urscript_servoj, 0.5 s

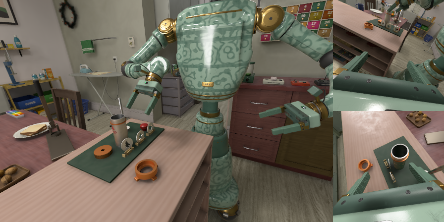R joints 41 43 -62 123 46 -116 -59, 474 -226 162, 67 -24 -70, -33 -94 0, 110. L joints 4 59 -26 94 -66 67 -117, 367 250 110, 17 -92 -35, -98 -20 5, 110. Torso joints 408. Base. Camera 960 111 379, -85 -37 -38, -38 92 -6
servoj([0.7223, 0.7451, -1.0857, 2.1537, 0.8102, -2.0313, -1.0362]) # right
rq_move(0) # right
servoj([0.0737, 1.0262, -0.4580, 1.6461, -1.1499, 1.1766, -2.0339]) # left
rq_move(0) # left
set_torso([0.408])
set_base([0.000, 0.000, 0.0000])

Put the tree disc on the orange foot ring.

servoj([0.7158, 0.7452, -1.0390, 2.2149, 0.8402, -2.1082, -1.0186]) # right
servoj([0.0388, 1.0631, -0.4110, 1.7132, -1.1263, 1.1472, -2.0187]) # left
set_torso([0.357])
